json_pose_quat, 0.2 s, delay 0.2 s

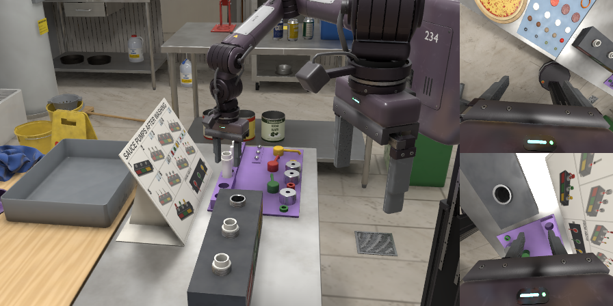R 432 -355 987, 0 0 -100, 73 -69 0, 47. L 456 343 1297, 0 0 -100, 0 -100 0, 110. Base. Camera 774 817 1601, -26 -86 -44, -96 29 -2
{"right": {"position": [0.432, -0.355, 0.987], "rotation": [0.001, 0.918, 0.396, 0.002], "gripper": 0.047}, "left": {"position": [0.456, 0.343, 1.297], "rotation": [0.001, 1.000, 0.000, -0.001], "gripper": 0.110}, "base": [0.000, 0.000, 0.000]}

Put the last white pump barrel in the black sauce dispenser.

{"right": {"position": [0.406, -0.447, 0.968], "rotation": [-0.002, 0.941, 0.338, 0.001]}}
